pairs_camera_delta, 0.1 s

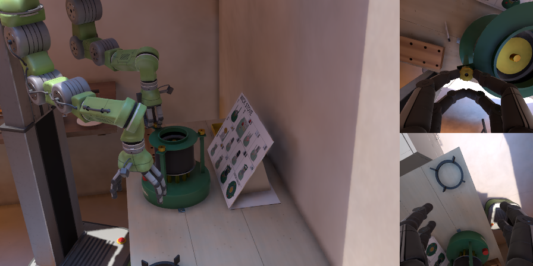R -175 174 1324, 3 88 48, -98 -8 19, 119, tips 19 -67 146, 18 68 147, -18 67 147, -18 -68 147. L -177 -31 1709, 2 88 48, 44 42 -79, 17, tips 19 16 145, 18 -17 145, -18 -5 141, -18 5 141. Base. Camera 1034, -2 -88 -48

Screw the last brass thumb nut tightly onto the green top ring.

R: position x=+0 y=+0 z=+0 grip=+1 index index_x=+0 index_y=+0 index_z=+0 middle middle_x=+0 middle_y=+0 middle_z=+0 ring ring_x=+0 ring_y=+0 ring_z=+1 | L: position x=-1 y=-2 z=+3 rotation rx=+0.3 ry=+8.3 rz=+4.6 grip=-14 thumb thumb_x=+0 thumb_y=-27 thumb_z=-14 index index_x=-1 index_y=+37 index_z=-22 middle middle_x=+0 middle_y=+25 middle_z=-15 ring ring_x=+0 ring_y=-25 ring_z=-16 | base forward=+0 left=+0 turn_left=+0.0
